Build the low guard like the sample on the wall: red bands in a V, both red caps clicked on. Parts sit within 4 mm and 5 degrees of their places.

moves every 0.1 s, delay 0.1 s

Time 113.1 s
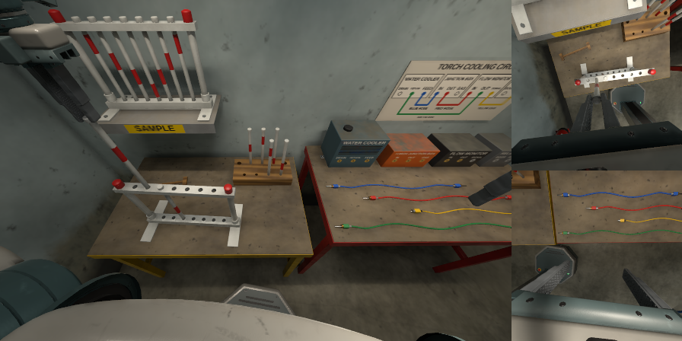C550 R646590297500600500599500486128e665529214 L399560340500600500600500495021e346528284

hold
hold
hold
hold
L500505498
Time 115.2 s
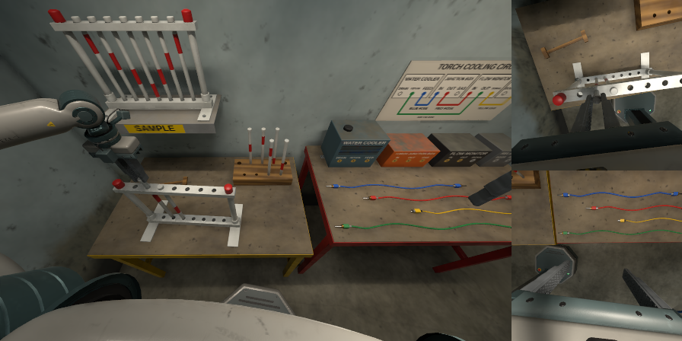C550 R646590297500600500599500486128e665529214 L400621340500600500600500495021e341547279

hold
L500499499
hold
L500499499
L500501499
L500503499499500500500
L500505499
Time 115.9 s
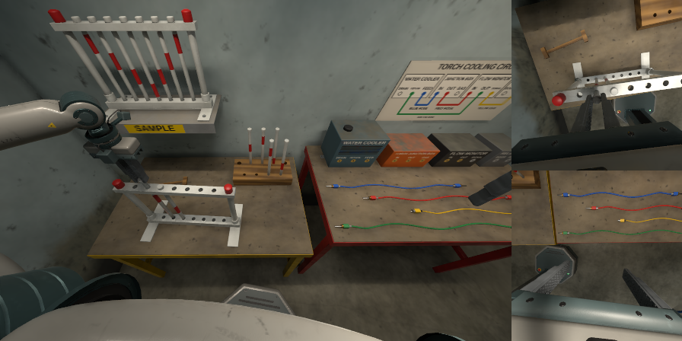C550 R646590297500600500599500486128e665529214 L400621340500600500600500495021e341547279

L500506499
L500506499
L500506499
L500506499
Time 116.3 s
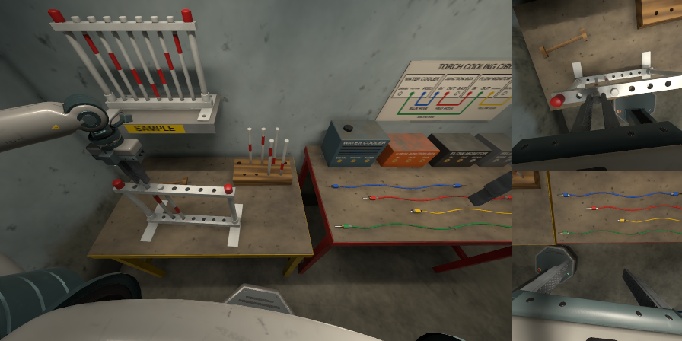C550 R646590297500600500599500486128e665529214 L400623340500600499600500495021e341547280

L500507499
L500507499
L500506499
L500504499
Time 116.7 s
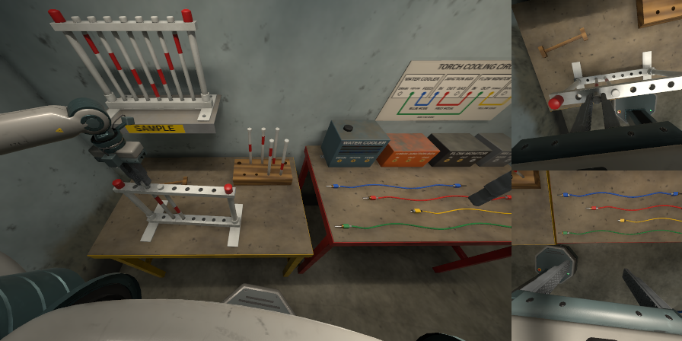C550 R646590297500600500599500486128e665529214 L400626340500600499600500495021e341548280

hold
hold
hold
L500503499
L500507498
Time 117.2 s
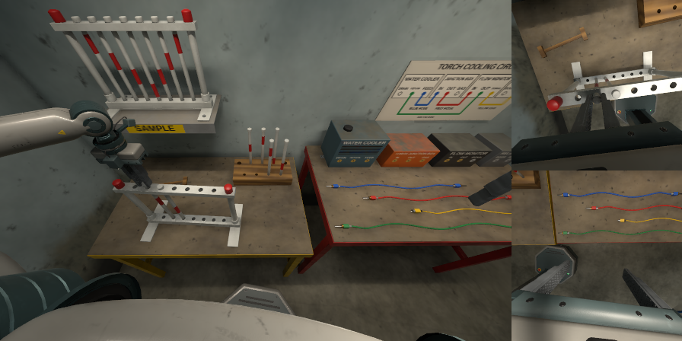C550 R646590297500600500599500486128e665529214 L400627340500600499600500495021e341548280

L500511498
L500512498
hold
L500504499
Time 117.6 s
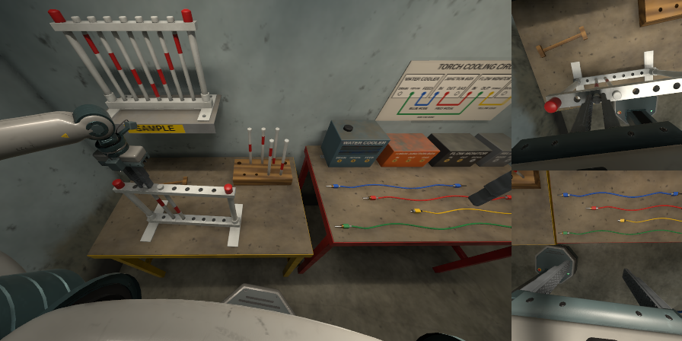C550 R646590297500600500599500486128e665529214 L400630340500600499600500495021e342549280

L500501499
hold
hold
L500500499500500500516
hold
